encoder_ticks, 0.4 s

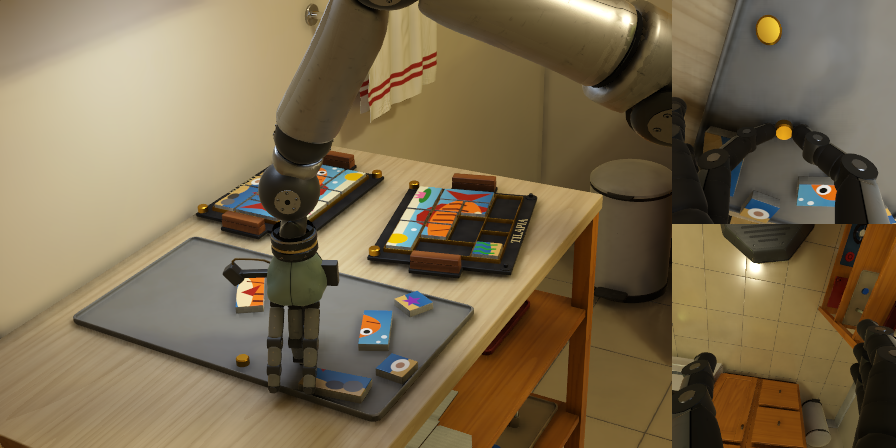R joints 129 0 -110 107 -59 32 109, 405 72 1057, 0 0 -100, 0 100 0, 126, tips 0 -75 145, 23 74 147, 0 74 147, -23 74 147. L joints 33 129 -100 105 -27 18 -98, 47 687 873, 0 -1 -100, 99 14 0, 14, tips 0 17 145, 23 -90 139, 0 -15 146, -23 -93 138. Torso joints 739. Base. Camera -1029 272 1632, 85 28 -45, 29 -96 -6
3519,2044,795,3267,1382,2409,3292,126,0,-75,145,23,74,147,0,74,147,-23,74,147,2429,3511,908,3246,1746,2257,935,14,0,17,145,23,-90,139,0,-15,146,-23,-93,138,739,0,0,2048

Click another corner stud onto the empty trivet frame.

3519,2044,795,3266,1381,2410,3291,126,0,-75,145,23,74,147,0,74,147,-23,74,147,2383,3507,915,3249,1787,2264,955,0,0,12,143,23,-88,140,0,-7,144,-23,-90,138,738,0,0,2048
